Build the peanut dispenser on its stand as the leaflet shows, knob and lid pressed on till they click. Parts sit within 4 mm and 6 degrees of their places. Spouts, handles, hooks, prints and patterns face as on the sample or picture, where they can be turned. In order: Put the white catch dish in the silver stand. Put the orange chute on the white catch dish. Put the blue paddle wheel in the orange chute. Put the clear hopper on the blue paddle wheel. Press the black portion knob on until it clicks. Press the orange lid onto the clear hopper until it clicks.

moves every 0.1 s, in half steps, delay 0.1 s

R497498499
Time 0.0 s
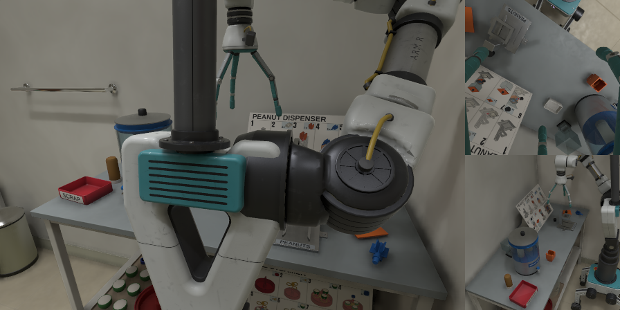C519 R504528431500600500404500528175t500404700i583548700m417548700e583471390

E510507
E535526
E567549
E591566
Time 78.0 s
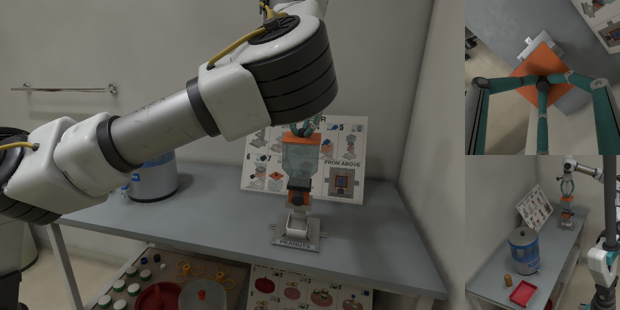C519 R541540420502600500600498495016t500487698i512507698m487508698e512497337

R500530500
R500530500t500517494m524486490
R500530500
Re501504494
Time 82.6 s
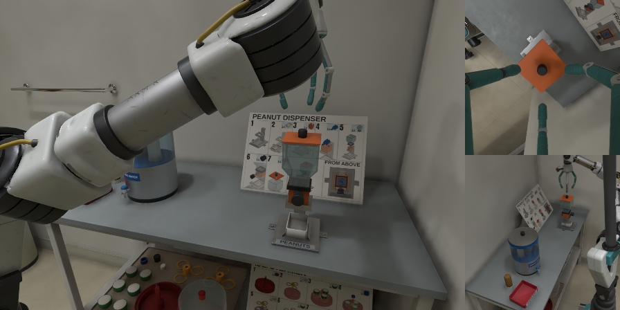C519 R541522419502600500600498496077t500455699i539523699m461523699e508489342

done
